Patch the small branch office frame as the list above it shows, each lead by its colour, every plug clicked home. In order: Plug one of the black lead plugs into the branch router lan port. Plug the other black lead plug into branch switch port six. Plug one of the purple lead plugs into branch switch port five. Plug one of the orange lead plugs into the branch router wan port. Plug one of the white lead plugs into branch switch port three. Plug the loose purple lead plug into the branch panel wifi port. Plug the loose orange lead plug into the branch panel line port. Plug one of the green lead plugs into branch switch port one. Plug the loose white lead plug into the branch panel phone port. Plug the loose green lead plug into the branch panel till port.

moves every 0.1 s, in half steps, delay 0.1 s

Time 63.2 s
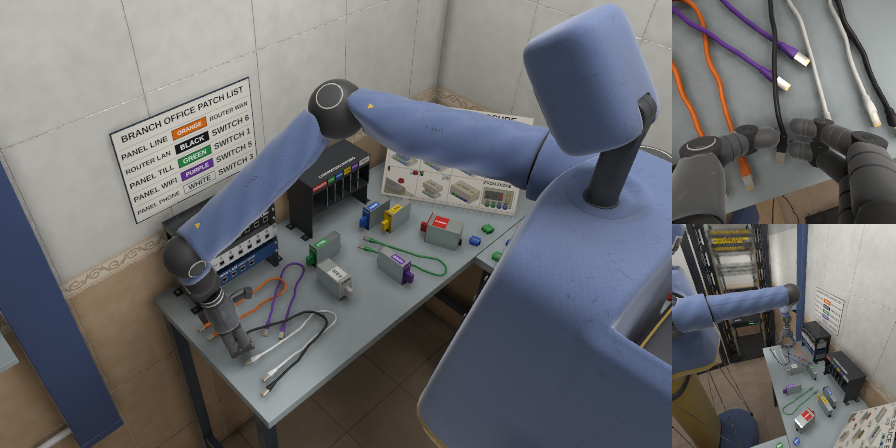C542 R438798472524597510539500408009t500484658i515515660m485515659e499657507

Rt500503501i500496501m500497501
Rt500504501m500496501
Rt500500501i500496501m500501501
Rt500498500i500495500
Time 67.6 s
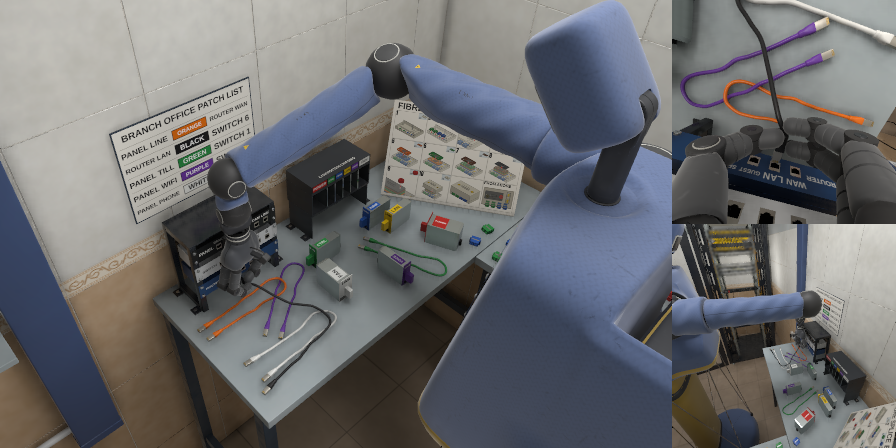C542 R439784506500600506445505417000t500489657i515508659m485512660e528655542

R497498502
R498498501
R498498501
R497498499
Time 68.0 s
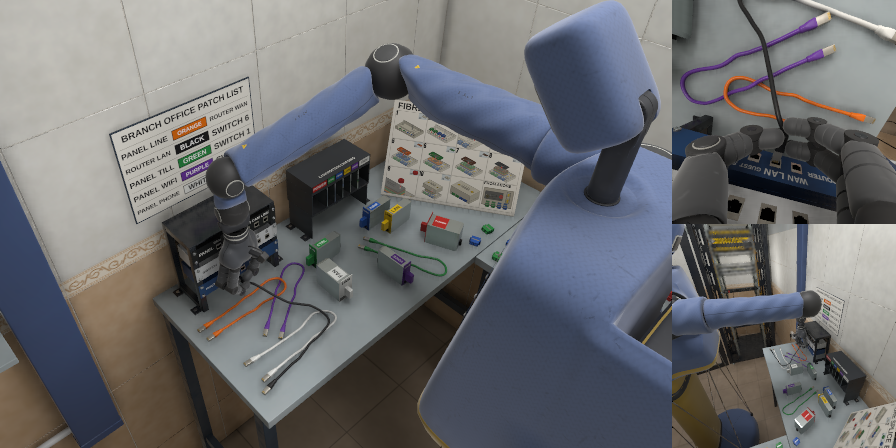C542 R438784507500600506445505417000t500489657i515508659m485512660e528655542

R501498497
hold
hold
hold
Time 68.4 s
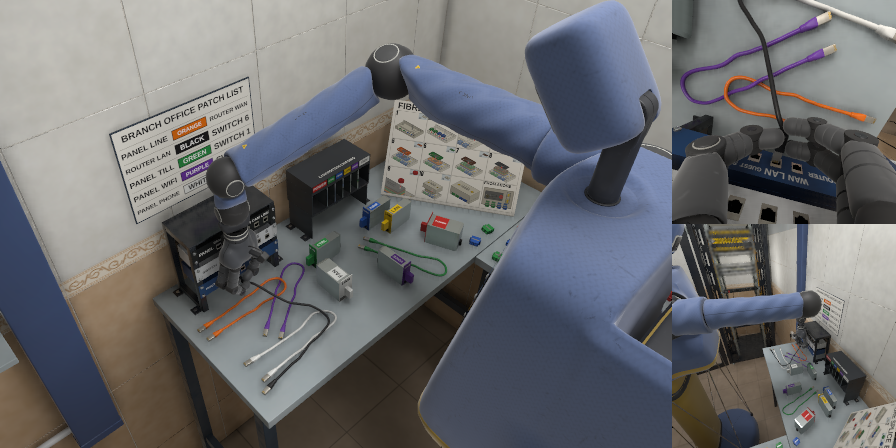C542 R438784507500600506445505417000t500489657i515508659m485512660e528655542

R500496496
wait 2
R500496496
R500494496
hold
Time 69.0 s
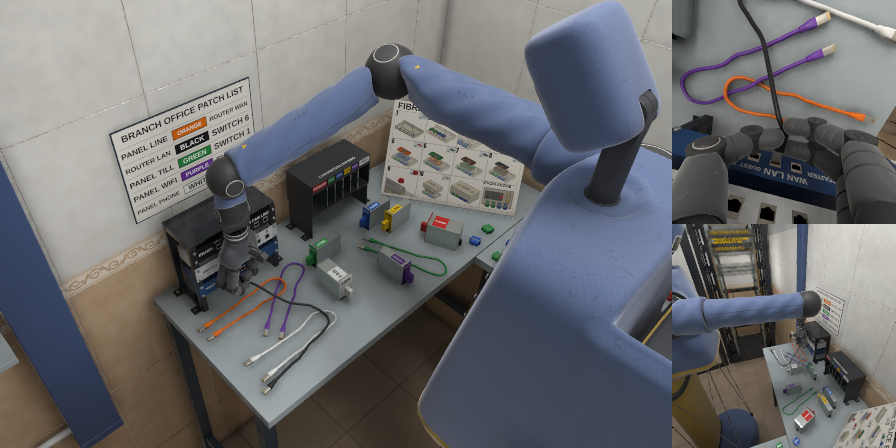C542 R438783506500600506445505417000t500489657i515508659m485512660e528655542

R499496498
hold
hold
R498496497
hold
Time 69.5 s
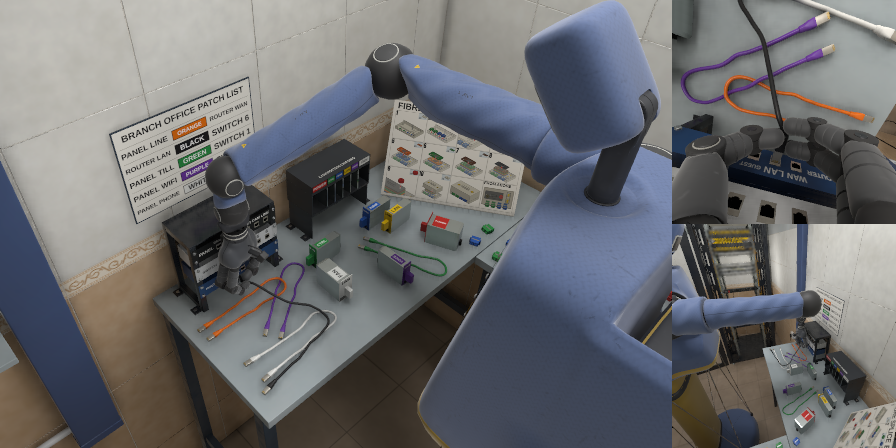C542 R438783507500600506445505417000t500489657i515508659m485512660e528654542

R498496497
hold
R498496497
hold
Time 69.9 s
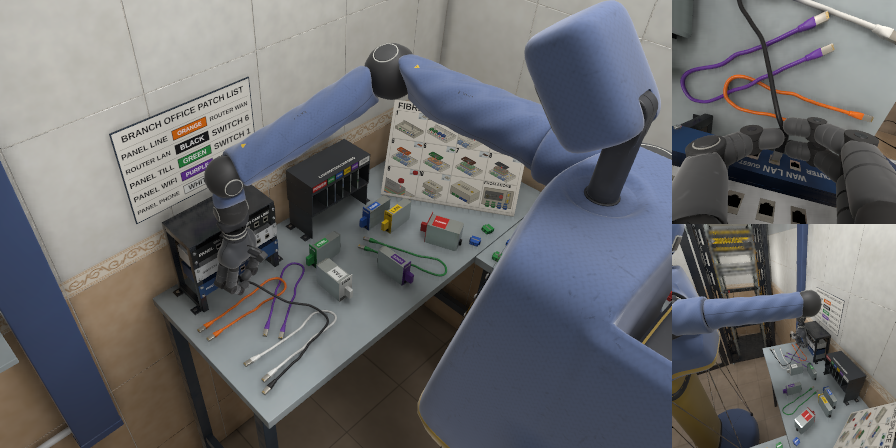C542 R437783506500600506445505417000t500489657i515508659m485512660e528654542

R499496498502496499500
R500496500503494501500
R500498500502492503500
R501498502502494503500
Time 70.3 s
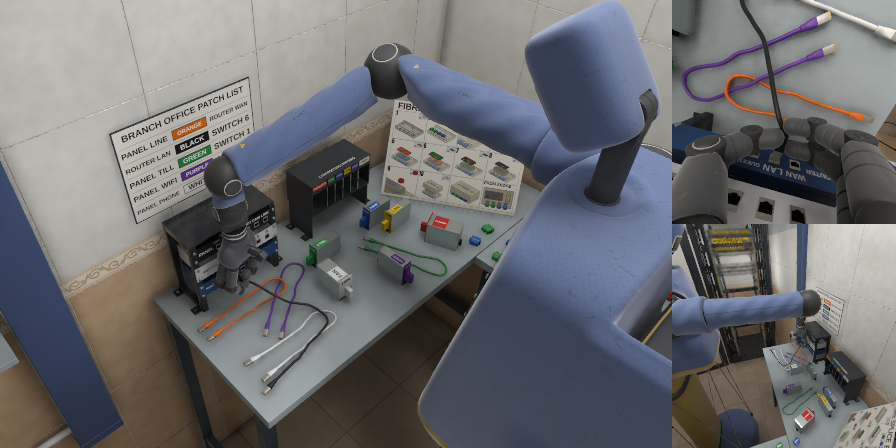C542 R437783507500600506447505415000t500489657i515508659m485512660e527654541

R500498500501496502500
hold
hold
hold
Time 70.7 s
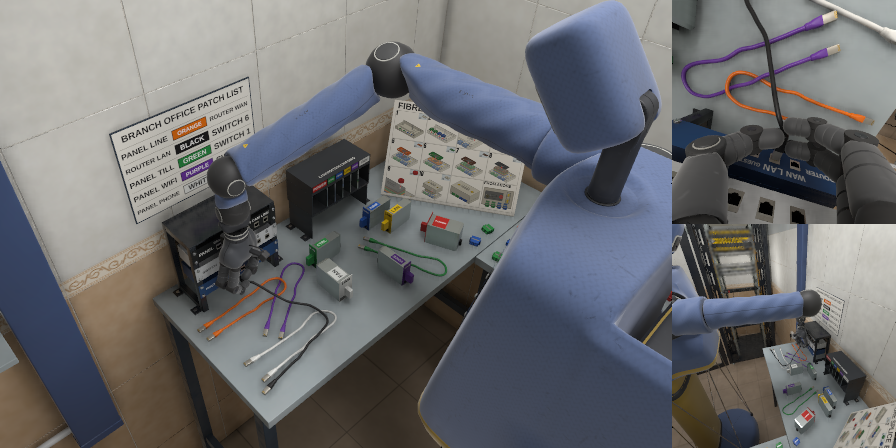C542 R437783507498600507450505414000t500489658i515508659m485512660e528654542

R497496499501500502500
R497498499503502505500
R497498502504502507500
R495498503506502506500
R494498506507504508500
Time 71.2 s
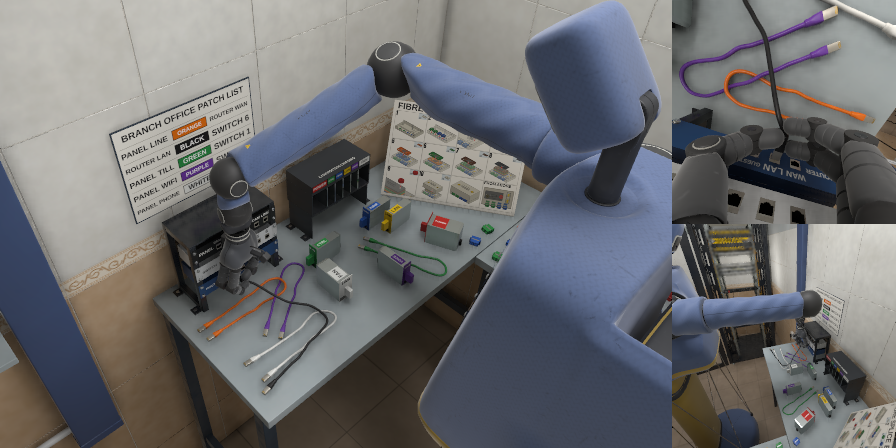C542 R437783507496600508449505414000t500489658i515508659m485512660e529654543

R492498507505504509500
R491496508504502507500
R489496509
R487496510
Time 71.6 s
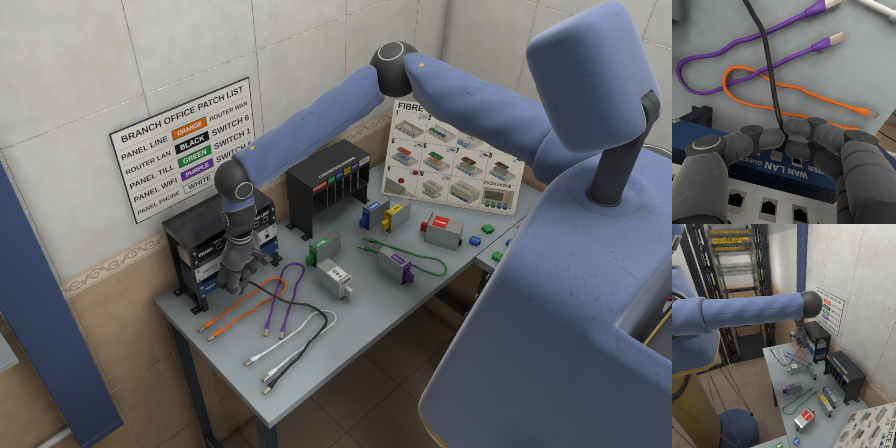C542 R436784508491599511447505415000t500489658i515508659m485513660e530654544

R486496512
R485494513
R483494514
R482494517
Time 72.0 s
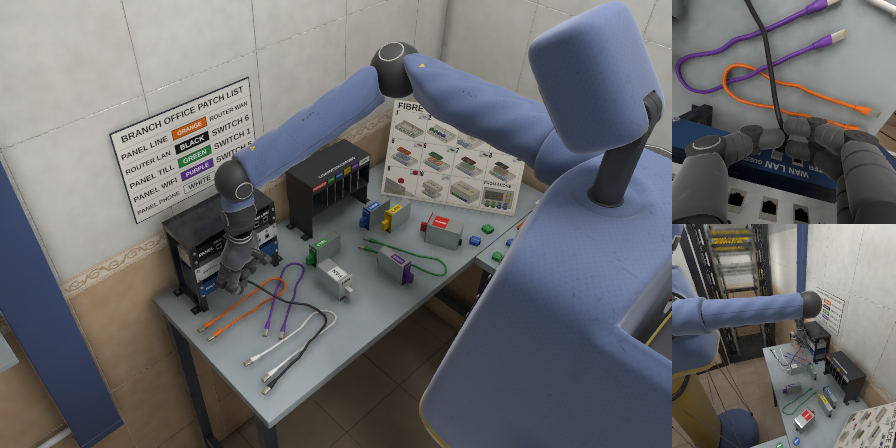C542 R436784508491599512447505415000t500489657i515508659m485513660e530655544

R482496517
R483494514
R479494516
hold
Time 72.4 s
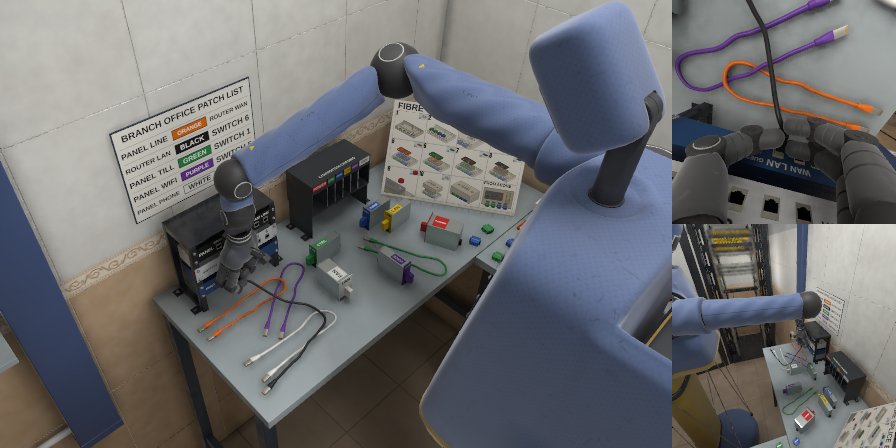C542 R435784509491599512447505415000t500489657i515508659m485513660e530655544

R499500498500500500500
hold
hold
hold
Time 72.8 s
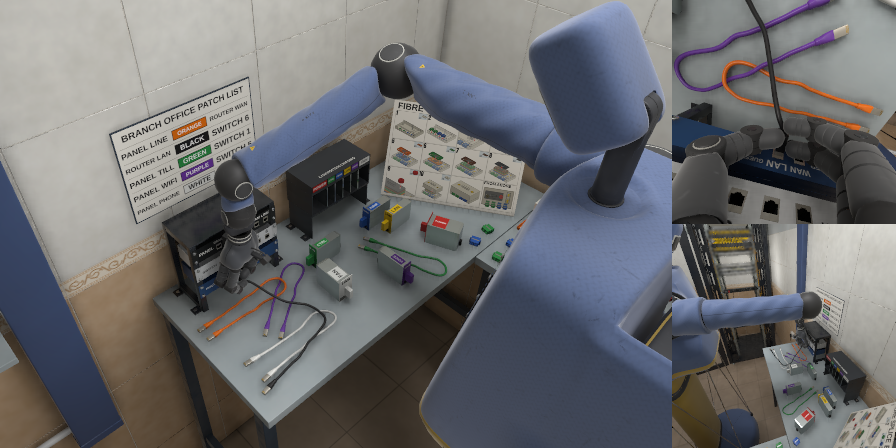C542 R435784509491599512447505415000t500489657i515508659m485513660e530655544

hold
hold
Ri500490495m500487494
R499498498t500507495i500496497m500492496
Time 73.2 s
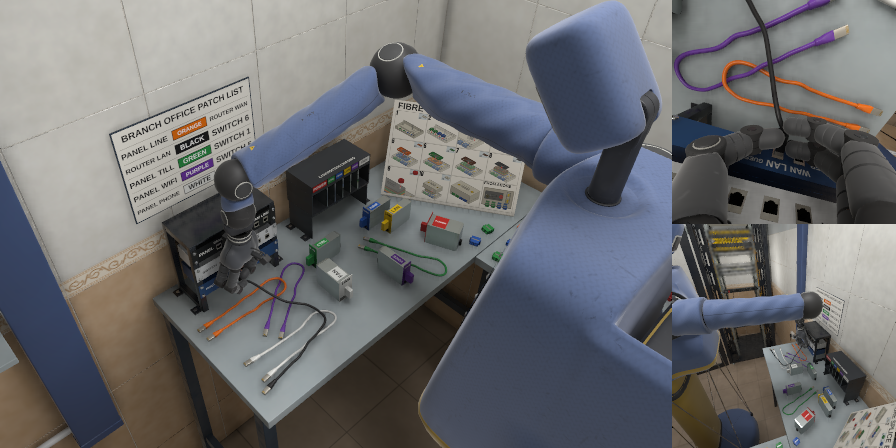C542 R435784509491599512447505415000t500489657i515508659m485513660e531655544

R501498497t500497500i500505500m500501499
Rt500491501i500511501m500506500
Rt500490501i500511501m500507500
R502498496t500491502i500508501m500506500
Rt500497500i500503500m500503500
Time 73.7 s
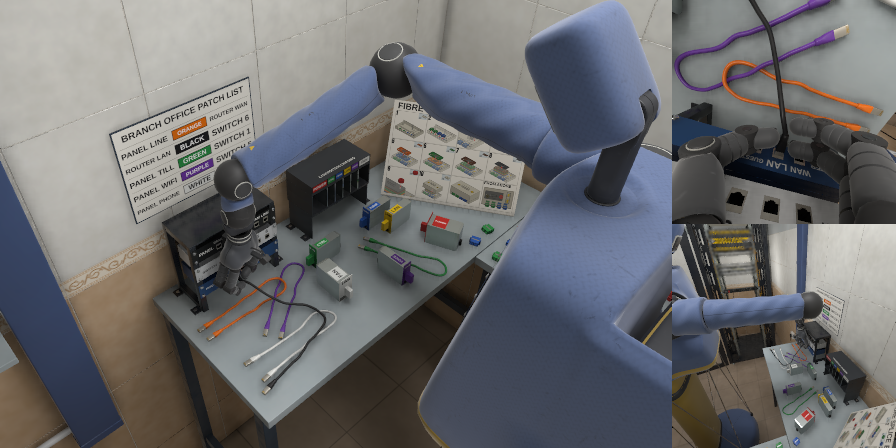C542 R435784509491599512447505415014t500481658i515517660m485517660e531655544

Rm500501500
Rt500501500
hold
hold
R513482483
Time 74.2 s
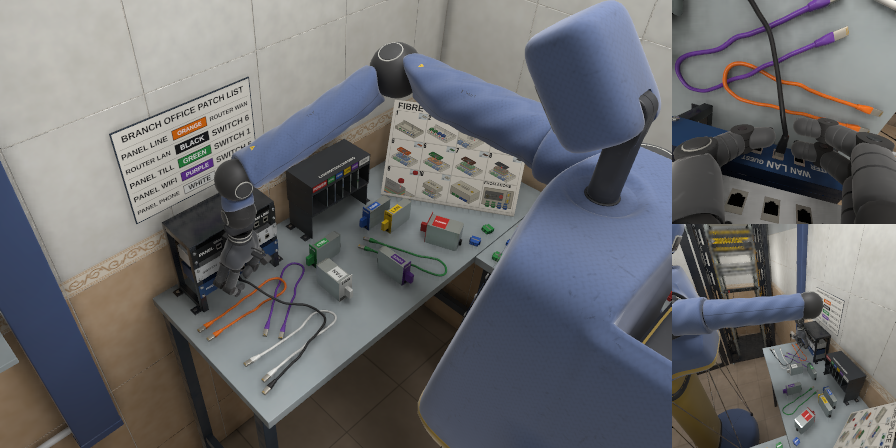C542 R436784509491599512447505415019t500479659i515520660m485520660e531655544

R526466469
R539454448500492500500
R546454432499484498500e507470505
R551462411497468495500e499468498
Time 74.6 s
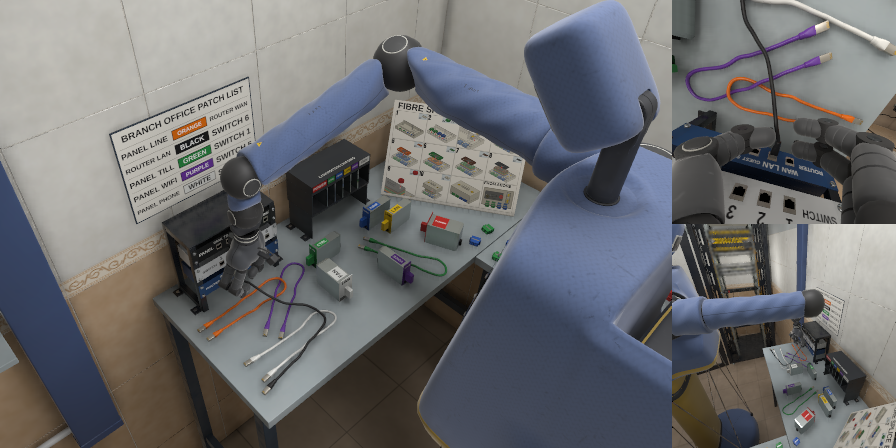C542 R442778502490599511450505413019t500479659i515520660m485520660e533652546

R546474400496454493500e491476492
R537486396494444494500e482488485
R531500401496442493500e478498482
R527506406496440493500e473500476
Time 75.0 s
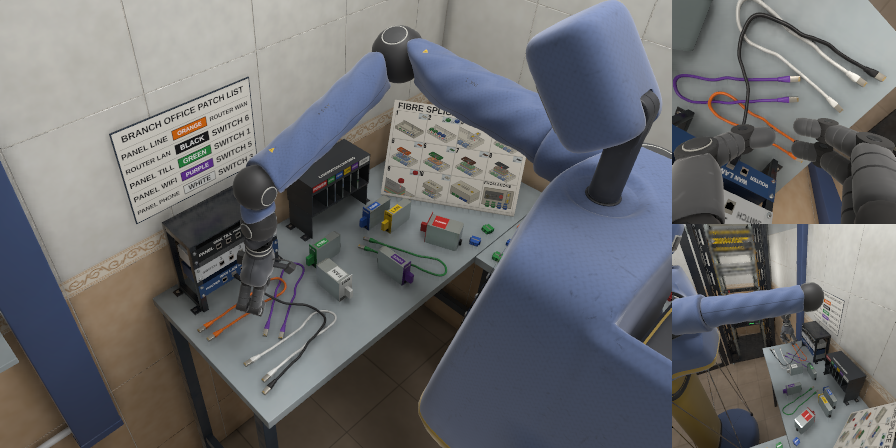C542 R451773482491599506482504402019t500479659i515520660m485520660e531646544

R527508406495440491500e467500471
R524506410498442492500
R524508410498442492500
R524514413499444494500
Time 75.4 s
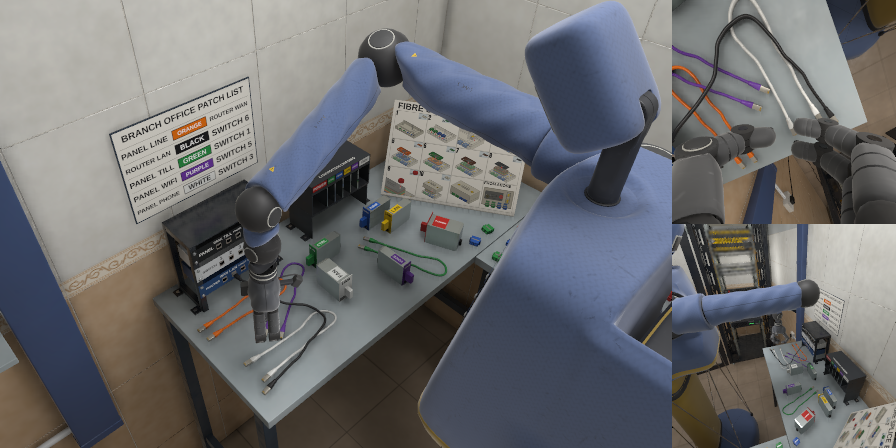C542 R456775463495600501525503403019t500479659i515520660m485520660e524645538

R521518419499444494500
R517528433501448495500
R514534448500452496500e465512460
R510542465501460497500e473518469
